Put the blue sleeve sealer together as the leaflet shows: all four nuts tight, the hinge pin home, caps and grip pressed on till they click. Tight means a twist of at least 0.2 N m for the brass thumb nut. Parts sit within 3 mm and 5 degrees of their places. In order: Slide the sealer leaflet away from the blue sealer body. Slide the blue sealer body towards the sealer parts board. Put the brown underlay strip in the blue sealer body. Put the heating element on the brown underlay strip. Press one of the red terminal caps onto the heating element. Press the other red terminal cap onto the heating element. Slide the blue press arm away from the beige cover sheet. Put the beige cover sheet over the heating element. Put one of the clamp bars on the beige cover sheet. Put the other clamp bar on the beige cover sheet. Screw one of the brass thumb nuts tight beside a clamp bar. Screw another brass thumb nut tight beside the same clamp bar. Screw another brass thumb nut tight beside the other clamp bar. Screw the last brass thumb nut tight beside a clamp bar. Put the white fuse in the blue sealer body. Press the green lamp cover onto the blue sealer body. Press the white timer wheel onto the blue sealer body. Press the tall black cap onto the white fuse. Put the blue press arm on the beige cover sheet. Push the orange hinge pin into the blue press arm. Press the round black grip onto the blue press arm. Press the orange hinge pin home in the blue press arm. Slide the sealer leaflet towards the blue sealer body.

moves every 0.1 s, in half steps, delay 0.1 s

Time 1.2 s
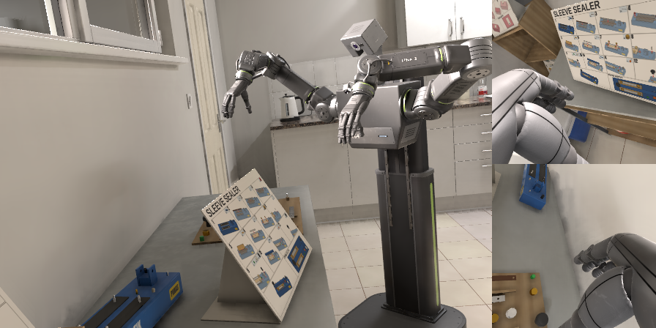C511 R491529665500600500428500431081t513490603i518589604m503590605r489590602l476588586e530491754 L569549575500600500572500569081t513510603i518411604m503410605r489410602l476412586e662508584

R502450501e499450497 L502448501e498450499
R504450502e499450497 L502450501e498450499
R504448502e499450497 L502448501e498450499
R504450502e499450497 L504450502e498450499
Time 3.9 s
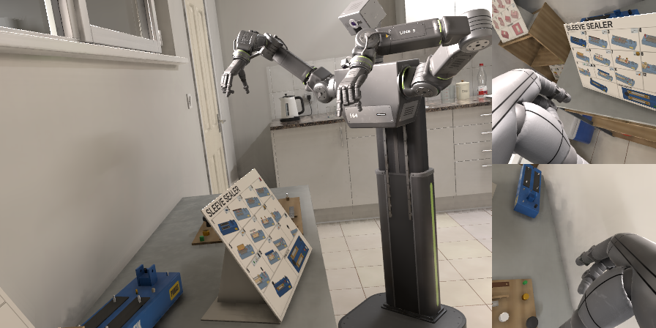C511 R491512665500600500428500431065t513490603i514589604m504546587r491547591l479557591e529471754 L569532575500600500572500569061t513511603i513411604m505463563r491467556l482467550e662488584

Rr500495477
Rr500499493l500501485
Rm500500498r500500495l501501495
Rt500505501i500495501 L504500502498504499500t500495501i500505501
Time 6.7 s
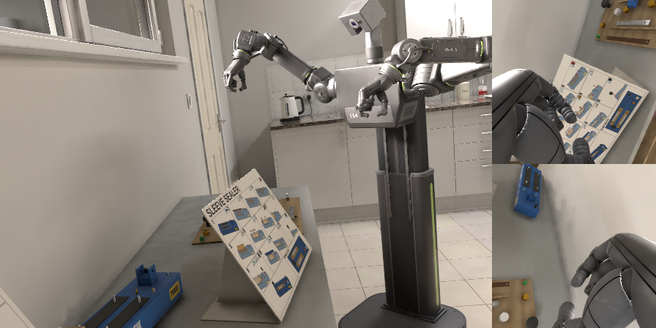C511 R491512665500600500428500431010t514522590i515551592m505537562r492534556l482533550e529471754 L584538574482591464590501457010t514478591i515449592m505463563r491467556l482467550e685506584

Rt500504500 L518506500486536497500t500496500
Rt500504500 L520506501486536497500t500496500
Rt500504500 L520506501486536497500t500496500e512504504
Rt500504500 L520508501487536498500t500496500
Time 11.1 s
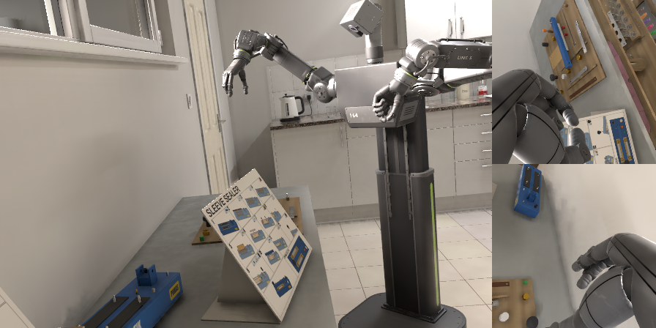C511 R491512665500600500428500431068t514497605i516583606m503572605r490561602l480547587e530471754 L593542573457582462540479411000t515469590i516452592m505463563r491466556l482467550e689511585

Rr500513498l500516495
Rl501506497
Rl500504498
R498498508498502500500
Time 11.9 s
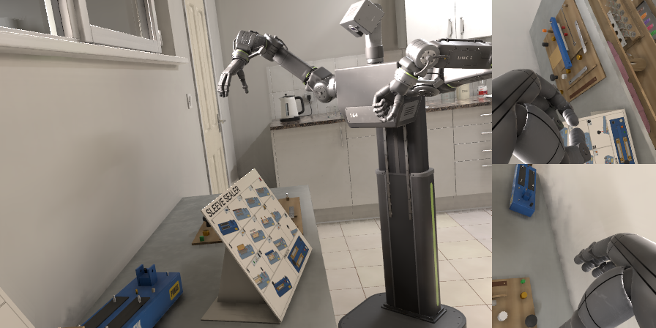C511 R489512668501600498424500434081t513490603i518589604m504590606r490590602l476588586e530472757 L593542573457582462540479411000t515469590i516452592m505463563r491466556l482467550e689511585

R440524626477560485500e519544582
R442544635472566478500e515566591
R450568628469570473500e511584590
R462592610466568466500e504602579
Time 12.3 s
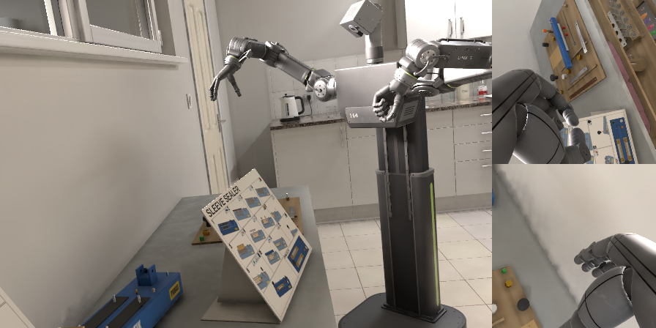C511 R480515687507598484407500462081t513490603i518589604m504590606r490590602l476588586e533480771 L593542573457582462540479411000t515469590i516452592m505463563r491466556l482467550e689511585

R479612577465564462500e494620564
R496626536466558458500e483626541
R514630491468548458500e470628516
R529624449472538459500e457622491
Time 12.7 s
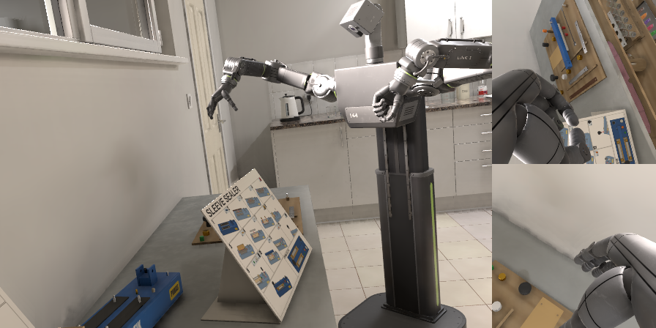C511 R475533702517589458402518498081t513490603i518589604m504590606r490590602l476588586e532500783 L593542573457582462540479411000t515469590i516452592m505463563r491466556l482467550e689511585

R545606414477526464500e450612467
R554586391482518470500e444596447 Le498500502
R562566384487512475500e442576436
R563544387492506482500e446554429
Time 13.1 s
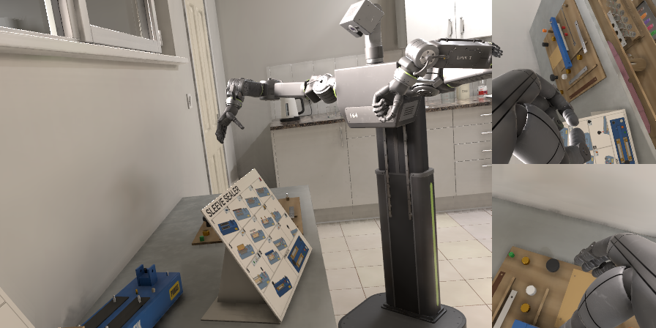C511 R481552689527577441409541512081t513490603i518589604m504590606r490590602l476588586e525519780 L592542573457582462540479411000t515469590i516452592m505463563r491466556l482467550e689511585

R561528399494502489500e454534431
R553516417e462518439
R542510439498500498500e472506451
R529506459e481502465 Le496496499
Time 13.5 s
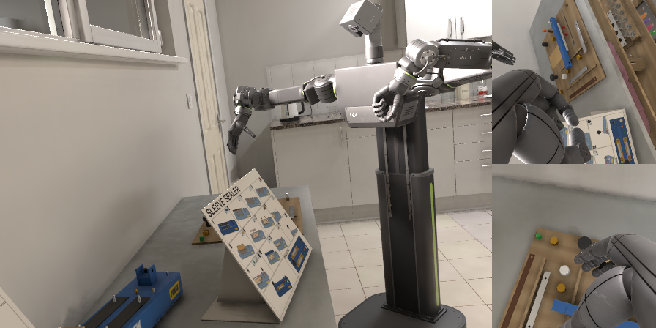C511 R491558671531572438414549513081t513490603i518589604m504590606r490590602l476588586e516527768 L593542573457582462540479411000t515469590i516452592m505463563r491466556l482467550e689511585

R517502479
hold
hold
hold
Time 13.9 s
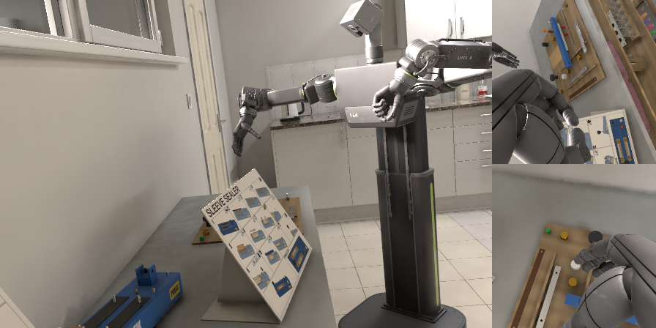C511 R495559665532571438414549513081t513490603i518589604m504590606r490590602l476588586e514527764 L593542573457582462540479411000t515469590i516452592m505463563r491466556l482467550e689510585

B501501500
B504505498
B510513496
B517522493
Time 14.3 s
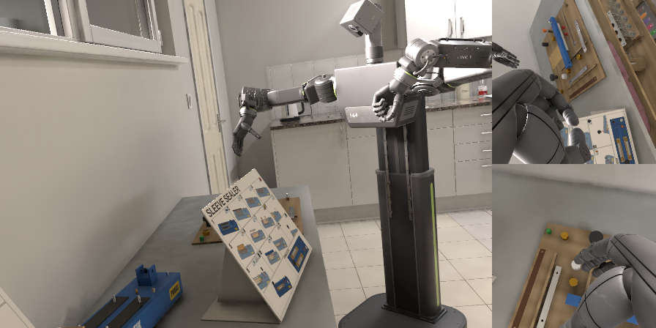C511 R495559665531571437414549513081t513490603i518589604m504590606r490590602l476588586e514527763 L592542572457582462539479411000t515469590i516452592m505463563r491466556l482467550e689510584

B523531491
B529538488
B534545486
B539550484
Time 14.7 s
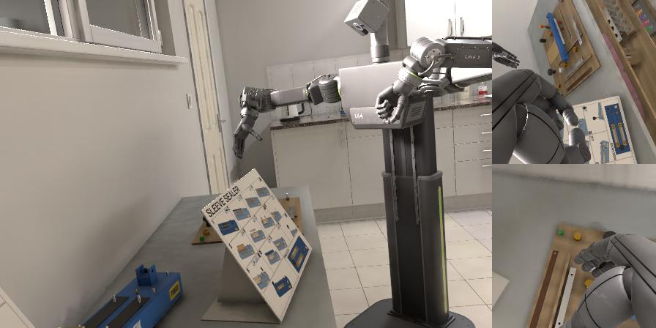C511 R496559651530571436414549515081t513490603i518589604m504590606r490590602l476588586e517527751 L590542556456582463537479409000t515469590i516452592m505463563r491466556l482467550e688511568

B541553483
B543555482
B543556482
B543555483
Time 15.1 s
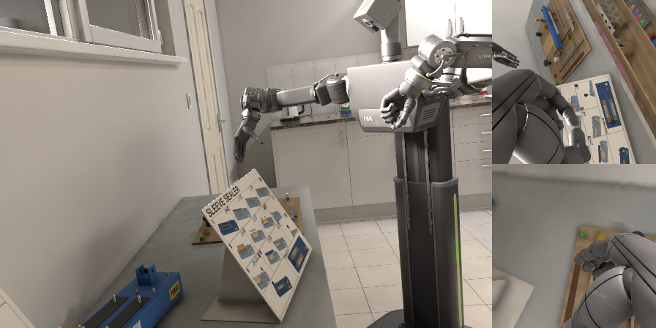C511 R496559630526571435415549520081t513490603i518589604m504590606r490590602l476588586e523527730 L586542530454582465532479408000t515469590i516452592m505463563r491466556l482467550e684510538

B541553484
R502498504 B538549485
B533543486
B528536488
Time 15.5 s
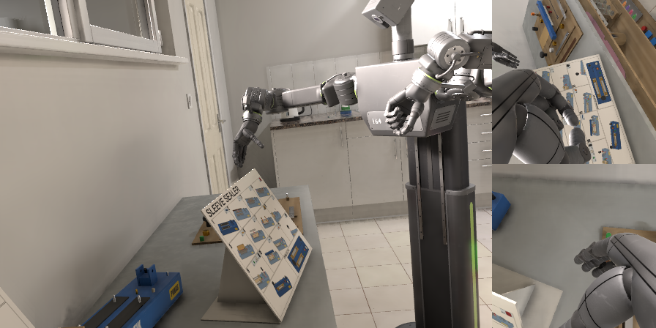C511 R495559609523572434416549524081t513490603i518589604m504590606r490590602l476588586e527527708 L581542505453582468528479406000t515469590i516452592m505463563r491466556l482467550e679510508

B522529491
B515520494
B508511497
hold
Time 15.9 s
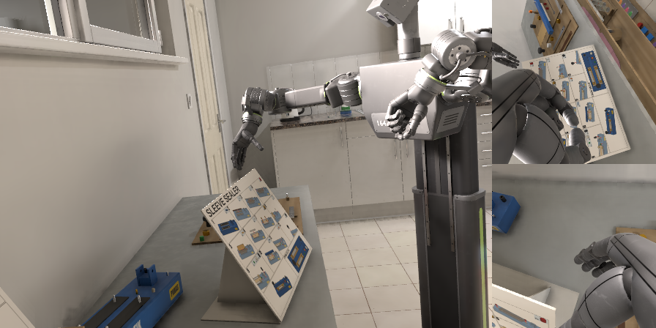C511 R495559599522572434417549526081t513490603i518589604m504590606r490590602l476588586e529527695 L578542493452582469526479406000t515469590i516452592m505463563r491466556l482467550e675510492

hold
hold
hold
hold
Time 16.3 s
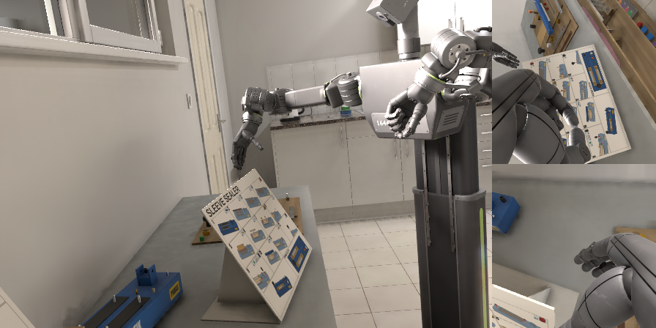C511 R495559600522571433417549525081t513490603i518589604m504590606r490590602l476588586e529527694 L578542494452582469526479406000t515469590i516452592m505463563r491466556l482467550e675511490

hold
hold
hold
hold
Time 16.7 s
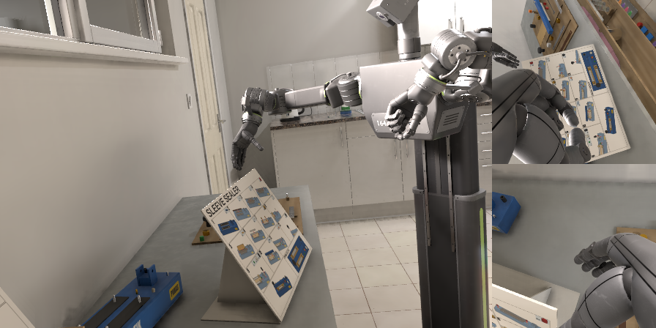C511 R494559599522571434417549525081t513490603i518589604m504590606r490590602l476588586e529527694 L577542493452582469526479406000t515469590i516452592m505463563r491466556l482467550e675510490

hold
hold
R504508494t500502501i500493502m500497500r500497500l500498501
R507516486t500508501i500487501m500492499r500492500l500494503
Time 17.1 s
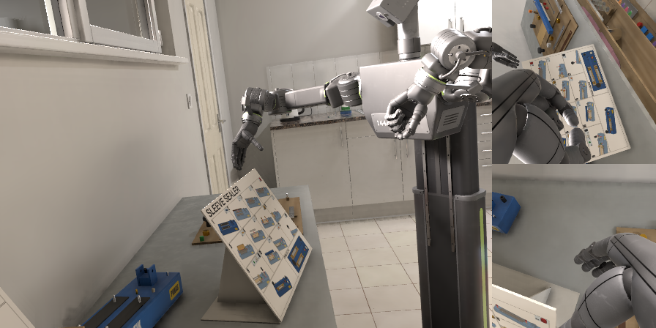C511 R494559599522571433417549525081t513490603i518589604m504590606r490590602l476588586e529527694 L577542493452582469526479406000t515469590i516452592m505463563r491466556l482467550e675510490

R509528477t500512501i500484501m500489500r500488500l500492504
R512534471t500512501i500488500m500488500r500488500
R512540469i500489500m500487500r500488500l500495503
R514540469i500488500m500488500r500488500l500491502
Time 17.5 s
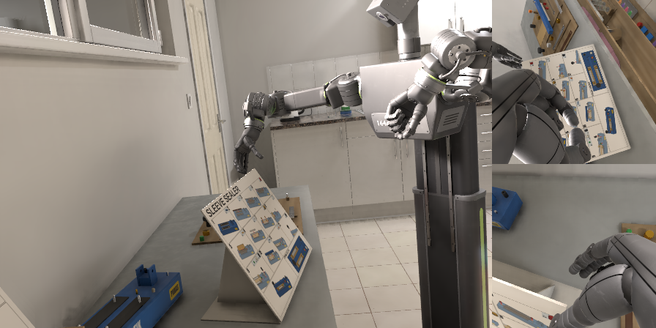C511 R496564595522571434417549525060t513502606i518572605m504577605r490577602l476580590e527529692 L577542493452582469526479406000t515469590i516452592m505463563r491466556l482467550e675510490

R512536471t500503498i500490500m500488500r500488500l501489502
R511528477500502500500t500507499i500495500m500490500r500490500l500488501
R507516486t500510500i500498500m500495500r500495500l500492499
Rt500511500i500499500m500496500r500497500
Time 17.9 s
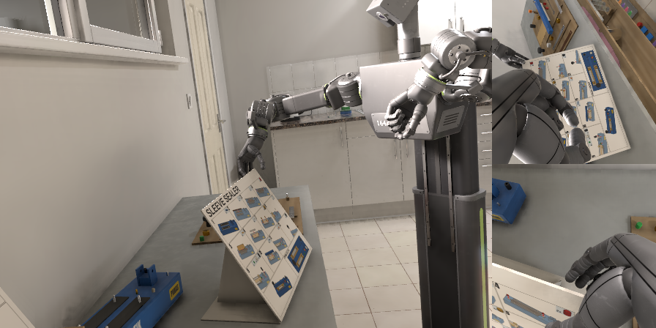C511 R497570590522571433417549526042t513508605i518561605m504563605r490563602l477566594e525532688 L577542493452582469526479406000t515469590i516452592m505463563r491466556l482467550e675510490

Rt500502500i500497500m500499500l500498499
Rt500506499i500492499m500496499r500491500l500492500
Rt500503500i500495500m500496500r500495500l500496500
Rt500505500i500495500m500495500r500494500l500496500
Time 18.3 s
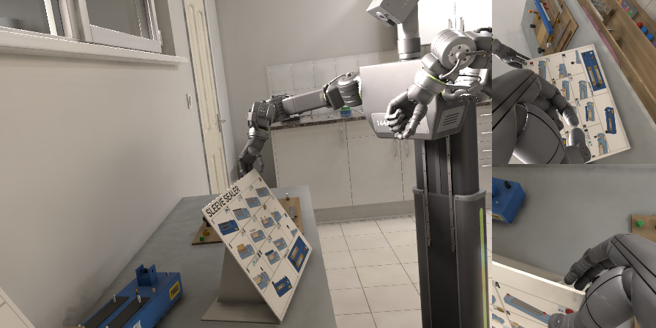C511 R498571590521571433417549526030t513515604i518557605m504560605r490558602l477559592e525533687 L577542493452582469526479406000t515469590i516452592m505463563r491466556l482467550e675510490

Rt500504500i500496500m500496500r500494500l500495500
Rt500505500i500495500m500495500
Rt500505500i500495500m500495500r500494500l500495500
Rt500505500i500496500r500494500l500494500
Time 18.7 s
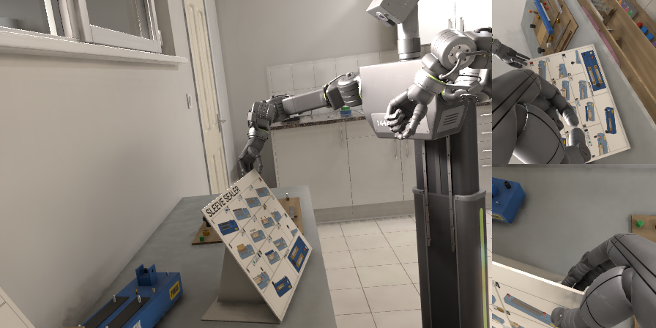C511 R498571590522571433417549526019t513521604i518551605m504554605r490551602l477554592e525533687 L577542493452582469526479406000t515469590i516452592m505463563r491466556l482467550e675510490

Rt500505500i500495500m500495500r500494500l500494500
Rt500505500i500495500m500495500r500494500l500494500
Rt500505500i500495500r500495500l500494500
Rt499505500i500495500m500495500
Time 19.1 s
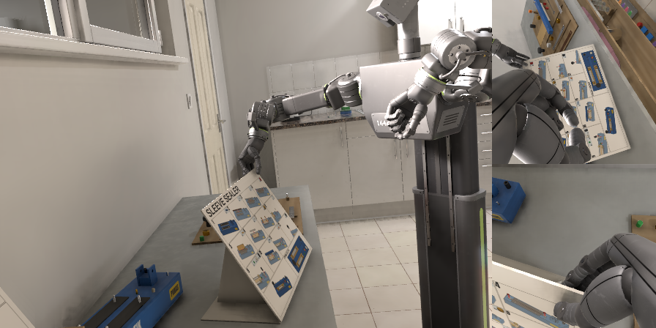C511 R498571590521571433417549526008t513527605i518546605m504548605r490545603l477547592e525533687 L577542493452582469526479406000t515469590i516452592m505463563r491466556l482467550e675510490

Rt499505500m500495500r500499499
Rt500505500m500495500
Rt500504499i500497499m500500499r500498499l500497500
Rt501510496i499494497m500500498r500498499l500496500
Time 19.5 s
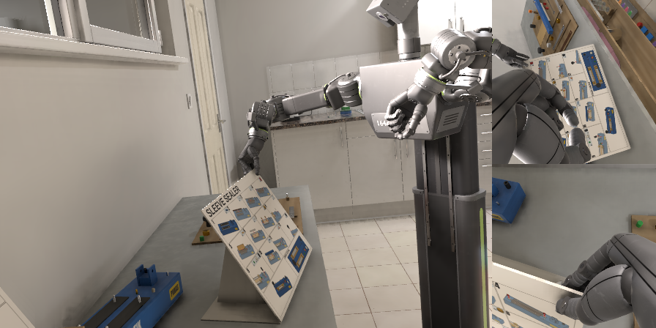C511 R498571590521571433417549526001t513530605i518543606m504544606r489543602l477544592e525533687 L577542493452582469526479406000t515469590i516452592m505463563r491466556l482467550e675510490

R502500500t502516493i499490496m500498498
Rt502518493i499490496r501497499
Ri499490496m500497499
hold
hold
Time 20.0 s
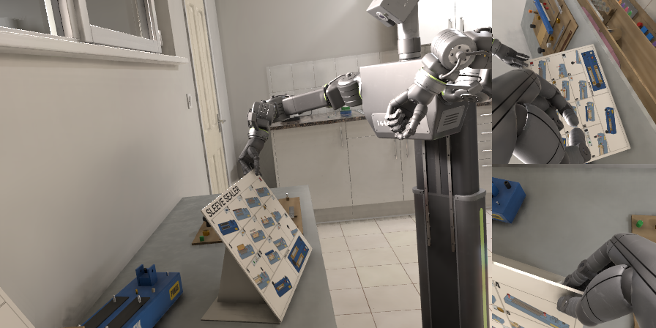C511 R498571590522571433417549526000t513532604i518542606m504543604r490543602l476540592e525533687 L577542493452582469526479406000t515469590i516452592m505463563r491466556l482467550e675510490

Ri499489496
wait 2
R498500492500498500500
R495498482
R492498469500496500500
R490498459500496500500
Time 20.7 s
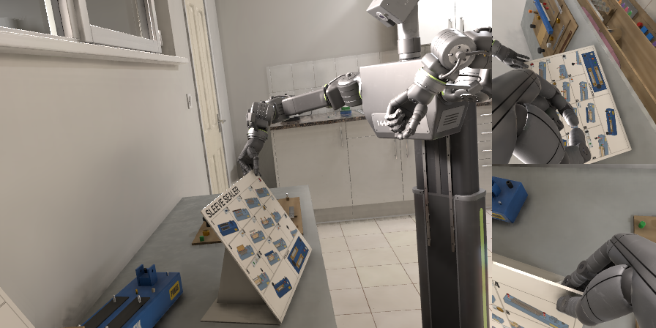C511 R497571588522571434417549525000t513532604i519542605m504543604r490543602l476540592e524533685 L577542493452582469526479406000t515469590i516452592m505463563r491466556l482467550e675510490

R487498449500494502500
R485498443500494502500
R484498441498492502500
R484498439498492500500
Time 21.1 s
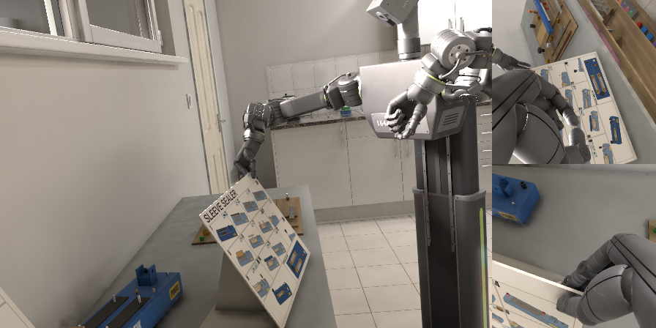C511 R494571579524572435416549523000t513532604i519542606m504543604r490543602l476540592e521536678 L577542493452582469526479406000t515469590i516452592m505463563r491466556l482467550e675510490

R482498439498492500500
R482498437500494500500
R482498437500494502500e486500437
R484498437500494502500
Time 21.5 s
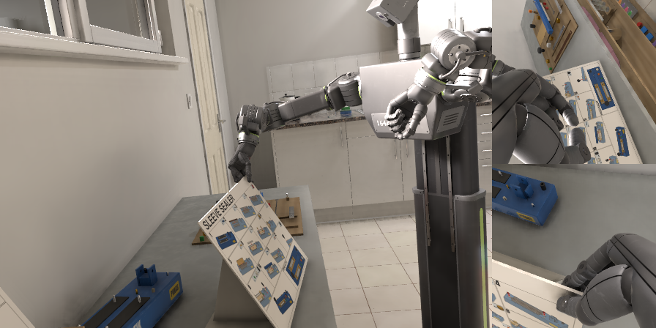C511 R491571568528571436415550518000t513532604i519542606m504543604r490542602l476540592e518538667 L577542493452582469526479406000t515469590i516452592m505463563r491466556l482467550e675511490

R484498439500492502500
R484500439500492500500
R482498439498492500500
R482498437498492500500
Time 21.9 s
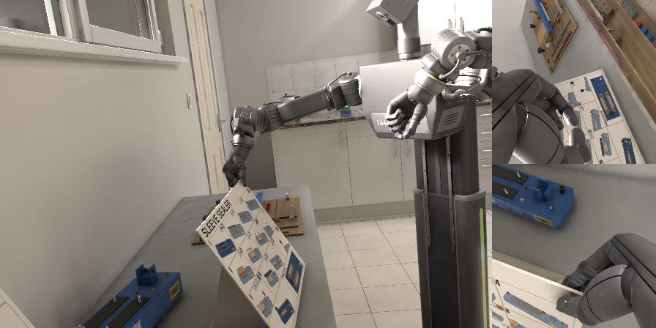C511 R488571557531572437414549514000t513532604i519542606m504543604r490542602l476540592e516537656 L577542493452582469526479406000t515469590i516452592m505463563r491466556l482467550e675510490

R482498437498494502500
R484498439500494502500
R485498445500494502500
R487498451500494502500i497489495m500497498
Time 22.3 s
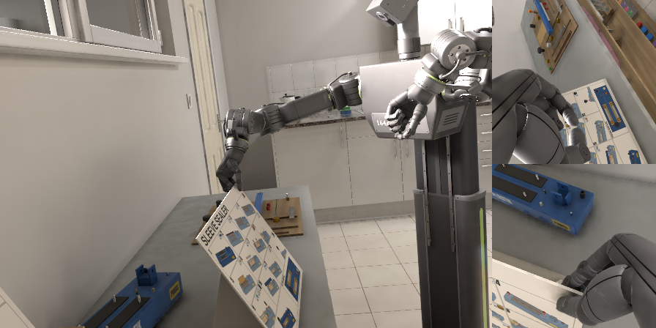C511 R485571546534571439414550510000t513532604i519542606m504543604r490542602l476540592e516537644 L577542493452582469526479406000t515469590i516452592m505463563r491466556l482467550e675510490

R490498461
R494498472
R497498484500498500500
hold
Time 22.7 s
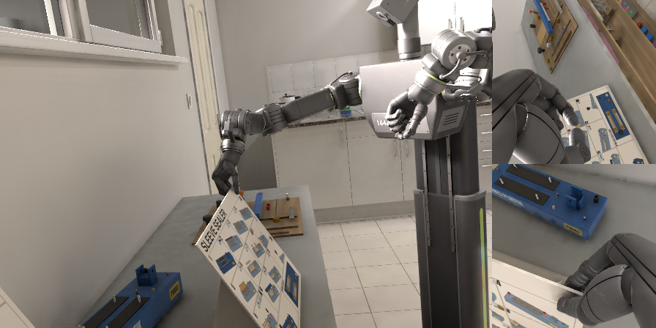C511 R483571539535572439413549508000t512532604i517542605m504543604r490542602l476540592e517537635 L578542493452582469526479406000t515469590i516452592m505463563r491466556l482467550e675510490

hold
R500500502
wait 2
Rt502513495i500492497m500498499r500499499
Rt501504499i500497499m500499500r500499500
Rt500499500i500501500m500501500r500501500
Rt500499500r500501500l500502500
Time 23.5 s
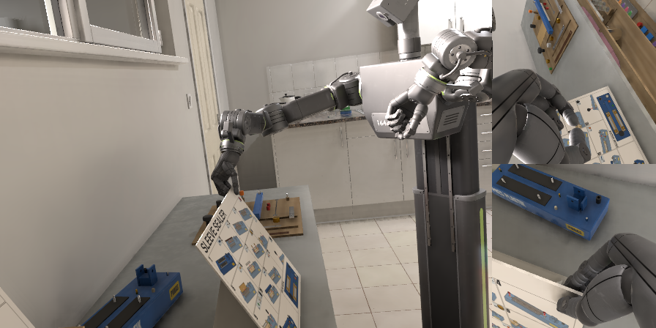C511 R483571538535572440413549508000t512531604i517543606m503543604r490543602l476540592e517537634 L578542493452582469526479406000t515469590i516452592m505463563r491466556l482467550e675510490

Rt500499500i500502500m500502500r500503500l500503500
Rt500498500i500503500m500503500r500503500l499503500
Rt500495500i499508500m500507501r500508500l500506500
Rt500489500i500514500m500512501r500514500l500516500
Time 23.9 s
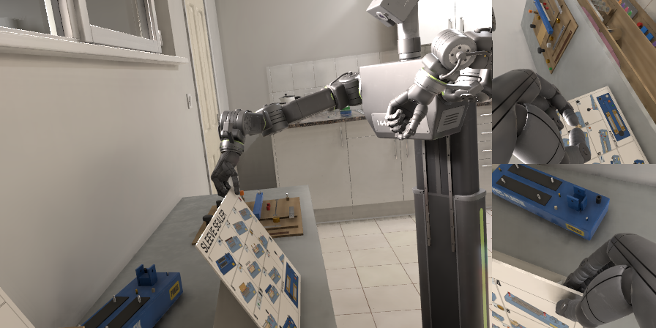C511 R483571538535572440413549508004t512528605i517545605m503545604r490545602l476543592e517537634 L578542493452582469526479406000t515469590i516452592m505463563r491466556l482467550e675510490

Rt500489500i500515500m500513501r500511500l501519500
Rt500493500i501510500m500510501r500509500
Ri501505500r500505500
hold
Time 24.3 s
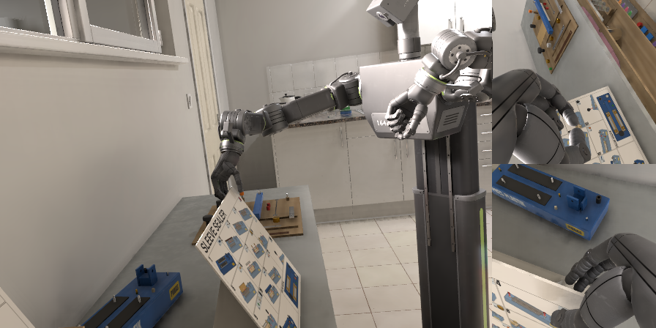C511 R483571538535572440413549508029t512518605i517560605m503559605r490558602l477561592e517537634 L578542493452582469526479406000t515469590i516452592m505463563r491466556l482467550e675510490

Rm500501500r500502500
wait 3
R500496504
R495484514
R486470529
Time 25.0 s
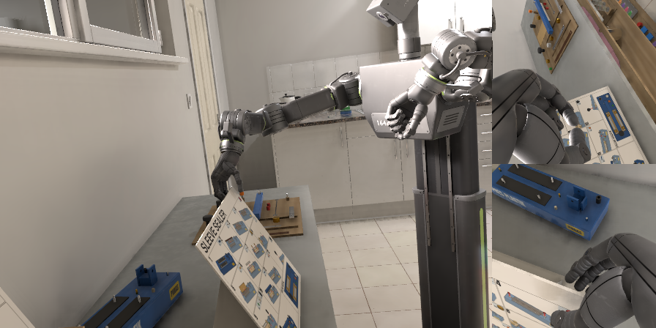C511 R483571538535572440413549508031t512518605i517561605m503560605r490561602l477562592e517537634 L578542493452582469526479406000t515469590i516452592m505463563r491466556l482467550e675510490

R477454553500498502500
R470448572500496504500e487472553
R462454594502490506500
R461468608505484510500t500498500i500502500m500502500r500502500l500503500
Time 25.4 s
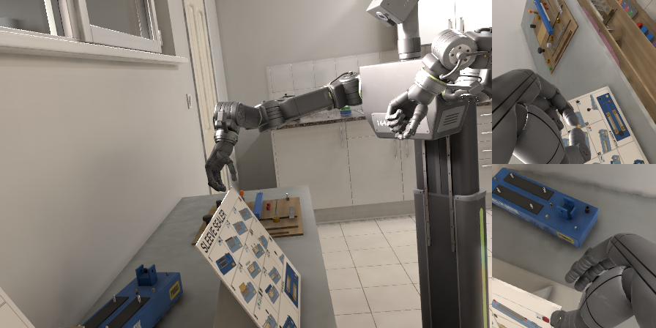C511 R478564547535572440412548507031t512518605i517561605m503560605r490561602l477562592e516534639 L578542493452582469526479406000t515469590i516452592m505463563r491466556l482467550e675510490

R463496612509476515500t500493500i500508500m500508500r500508500l500508500e497486582
R466518606511472519500t500490500i500511500m500511500r500511500l500509500
R470540592511468521500
R475554579513466521500l500504500
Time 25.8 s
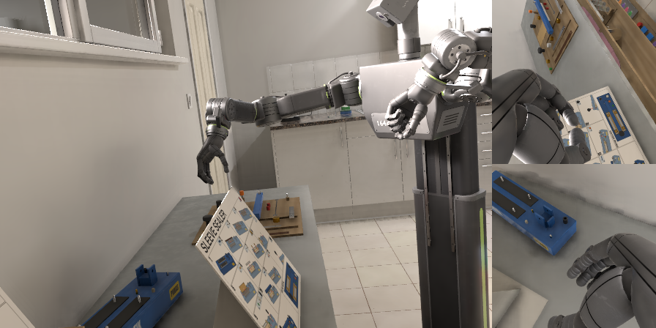C511 R472563566536578449408539496046t512511605i518569606m503569605r490569602l477570592e515531654 L577542493452582469526479406000t515469590i516452592m505463563r491466556l482467550e675511490

R480562569513464523500i500501500l500503500
R480564565513464523500
R482566565513464523500
R482568565513466523500l500501499
